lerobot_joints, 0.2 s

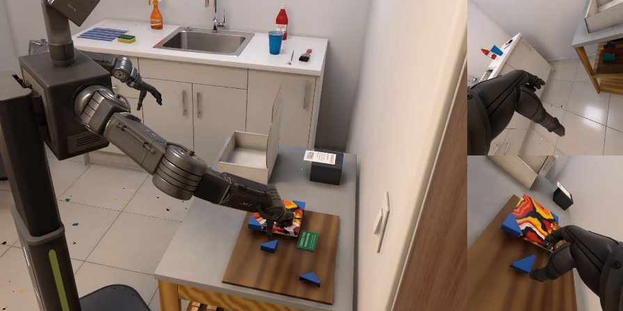R joints 49 88 -84 90 120 -24 -47, 429 -486 897, 0 0 -100, 92 39 0, 53, tips 13 6 105, 20 72 105, 6 72 105, -8 34 56, -18 33 50. L joints 29 81 -46 119 48 -51 48, 466 352 973, 0 0 -100, -100 0 0, 81, tips 13 10 103, 18 -89 104, 3 -90 105, -11 -90 102, -24 -88 86. Torso joints 802. Base. Camera -294 -1221 1763, 52 68 -51, 80 -60 2
{"right_j1.pos": 49.4, "right_j2.pos": 88.0, "right_j3.pos": -83.7, "right_j4.pos": 90.0, "right_j5.pos": 120.4, "right_j6.pos": -23.5, "right_j7.pos": -46.5, "right_grip.pos": 66, "right_thumb_x.pos": 13.1, "right_thumb_y.pos": 6.4, "right_thumb_z.pos": 104.9, "right_index_x.pos": 20.1, "right_index_y.pos": 72.2, "right_index_z.pos": 105.3, "right_middle_x.pos": 5.8, "right_middle_y.pos": 72.4, "right_middle_z.pos": 104.8, "right_ring_x.pos": -8.2, "right_ring_y.pos": 33.5, "right_ring_z.pos": 55.6, "right_little_x.pos": -18.0, "right_little_y.pos": 32.6, "right_little_z.pos": 50.0, "left_j1.pos": 28.9, "left_j2.pos": 81.0, "left_j3.pos": -46.1, "left_j4.pos": 119.2, "left_j5.pos": 47.6, "left_j6.pos": -51.2, "left_j7.pos": 48.0, "left_grip.pos": 100, "left_thumb_x.pos": 12.7, "left_thumb_y.pos": 10.4, "left_thumb_z.pos": 103.3, "left_index_x.pos": 17.7, "left_index_y.pos": -89.1, "left_index_z.pos": 104.2, "left_middle_x.pos": 3.4, "left_middle_y.pos": -89.5, "left_middle_z.pos": 105.2, "left_ring_x.pos": -10.5, "left_ring_y.pos": -90.1, "left_ring_z.pos": 102.1, "left_little_x.pos": -23.6, "left_little_y.pos": -87.9, "left_little_z.pos": 85.7, "t1.pos": 802.5, "forward.pos": 0.0, "left.pos": 0.0, "turn_left.pos": 0.0}

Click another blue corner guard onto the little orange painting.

{"right_j1.pos": 48.3, "right_j2.pos": 86.9, "right_j3.pos": -84.3, "right_j4.pos": 88.9, "right_j5.pos": 121.8, "right_j6.pos": -22.0, "right_j7.pos": -47.9, "right_grip.pos": 67, "right_thumb_x.pos": 12.9, "right_thumb_y.pos": 6.5, "right_thumb_z.pos": 104.9, "right_index_x.pos": 20.1, "right_index_y.pos": 72.4, "right_index_z.pos": 105.3, "right_middle_x.pos": 5.8, "right_middle_y.pos": 73.2, "right_middle_z.pos": 105.3, "right_ring_x.pos": -8.2, "right_ring_y.pos": 33.6, "right_ring_z.pos": 55.6, "right_little_x.pos": -17.8, "right_little_y.pos": 32.5, "right_little_z.pos": 50.0, "left_j1.pos": 28.9, "left_j2.pos": 81.0, "left_j3.pos": -46.2, "left_j4.pos": 119.1, "left_j5.pos": 47.6, "left_j6.pos": -51.3, "left_j7.pos": 48.0, "left_grip.pos": 100, "left_thumb_x.pos": 12.7, "left_thumb_y.pos": 10.4, "left_thumb_z.pos": 103.3, "left_index_x.pos": 17.7, "left_index_y.pos": -89.1, "left_index_z.pos": 104.2, "left_middle_x.pos": 3.4, "left_middle_y.pos": -89.5, "left_middle_z.pos": 105.2, "left_ring_x.pos": -10.5, "left_ring_y.pos": -90.1, "left_ring_z.pos": 102.1, "left_little_x.pos": -23.6, "left_little_y.pos": -87.9, "left_little_z.pos": 85.7, "t1.pos": 802.4, "forward.pos": 0.0, "left.pos": 0.0, "turn_left.pos": 0.0}
